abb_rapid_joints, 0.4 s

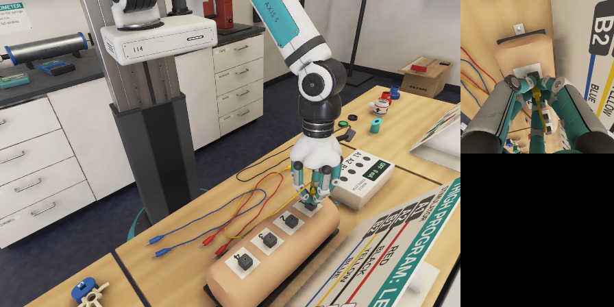R joints -13 62 75 -10 37 76, 714 123 142, 13 -7 -99, 56 -82 14, 9, tips 0 -16 149, 11 -3 147, 7 9 148, -6 8 147, -13 -3 148. Torso joints 861. Base. Camera 1012 -244 581, -71 40 -58, 52 85 -6
MoveAbsJ [-12.8,61.7,75.2,-9.7,36.8,75.7], vmax, fine, tool0;
g_MoveTo 8.5;
Set_thumb [0.0,-15.7,148.5];
Set_index [11.4,-3.2,146.6];
Set_middle [6.8,8.9,147.8];
Set_ring [-6.0,7.8,146.7];
Set_little [-12.8,-2.9,147.6];
Set_torso [861.0];
Set_base [0.0,0.0,0.0];

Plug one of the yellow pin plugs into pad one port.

MoveAbsJ [-12.8,62.2,74.9,-9.8,36.5,75.8], vmax, fine, tool0;
g_MoveTo 0.0;
Set_thumb [0.0,-11.7,146.7];
Set_index [3.4,-1.2,142.4];
Set_middle [3.2,4.9,145.4];
Set_ring [-1.2,0.8,142.4];
Set_little [-4.8,-3.0,144.4];
Set_base [-0.1,-0.1,0.0];
